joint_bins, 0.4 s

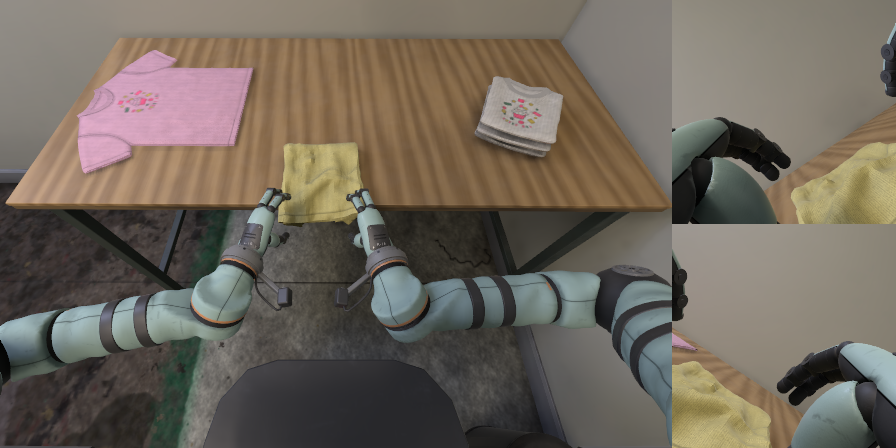R joints 44 39 -81 124 -13 -95 133, 429 -30 81, 65 30 -69, 73 -1 68, 59, tips 12 3 104, 18 75 105, 3 75 105. L joints 28 49 -66 129 -24 -74 121, 431 96 81, 65 -32 -69, -73 1 -68, 60, tips 12 -3 104, 18 -76 105, 3 -76 105. Torso joints 247. Base. Head 0 52. Camera 129 0 557, 52 0 -86, 0 -100 0

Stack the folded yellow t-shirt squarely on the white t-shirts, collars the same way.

122 121 115 106 97 131 144 188 128 128 128 128 128 128 128 128 128 120 123 119 107 87 136 149 192 128 128 128 128 128 128 128 128 128 128 128 128 128 128 128
